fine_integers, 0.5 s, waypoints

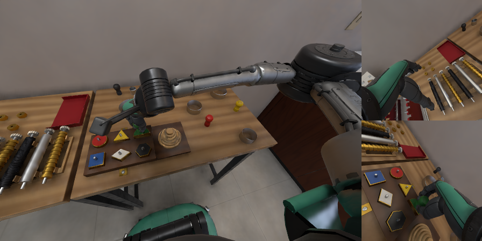R 430 30 65, 0 0 -100, 86 50 0, 11, tips 15 35 123, 24 60 124, 6 62 125, -10 43 56, -22 42 51. L 417 473 228, 0 0 -100, -100 0 0, 96, tips 15 12 123, 21 -106 124, 4 -106 125, -13 -107 122, -28 -104 102. Base. Camera 172 -23 395, 60 -21 -77, -26 -96 6
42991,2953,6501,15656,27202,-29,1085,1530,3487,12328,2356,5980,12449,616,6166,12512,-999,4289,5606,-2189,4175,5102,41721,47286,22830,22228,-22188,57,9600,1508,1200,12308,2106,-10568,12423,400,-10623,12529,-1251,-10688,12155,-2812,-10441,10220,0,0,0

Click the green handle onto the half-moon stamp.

42876,2888,6677,15653,27219,-32,0,1729,5621,11499,2168,4942,12071,569,4966,11962,-1008,4312,5585,-2154,4180,5114,41704,47273,22800,22227,-22188,50,9600,1508,1200,12309,2106,-10568,12423,400,-10623,12529,-1251,-10688,12155,-2812,-10441,10220,-2,-7,2
